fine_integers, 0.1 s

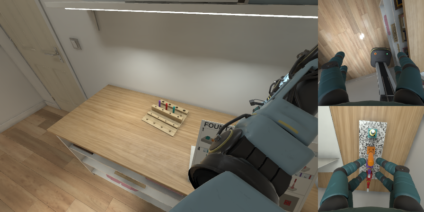R 35 -734 145, 0 1 -100, 46 -89 -1, 21, tips 18 -19 131, 19 19 132, -19 18 131, -19 -18 131. L 509 213 340, 0 0 -100, 0 -100 0, 112, tips 19 66 131, 19 -66 131, -19 -66 131, -19 66 131. Base. Head -46 41. Camera 111 -62 635, 52 -54 -66, -72 -70 0
3541,-73352,14549,-30448,-7482,-40,2137,1848,-1855,13090,1857,1902,13163,-1857,1800,13082,-1857,-1766,13102,50891,21285,34047,-31407,-5,36,11170,1857,6610,13105,1857,-6608,13104,-1857,-6608,13104,-1857,6613,13102,0,0,0,-7986,7207

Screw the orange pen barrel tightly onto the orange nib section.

4266,-74103,15060,-27186,-15732,-75,2168,1848,-1847,13093,1857,1890,13168,-1857,1789,13112,-1857,-1797,13113,50869,21292,34052,-31412,-4,36,11170,1857,6610,13104,1857,-6608,13104,-1857,-6608,13104,-1857,6614,13101,1,2,-2,-7972,7205
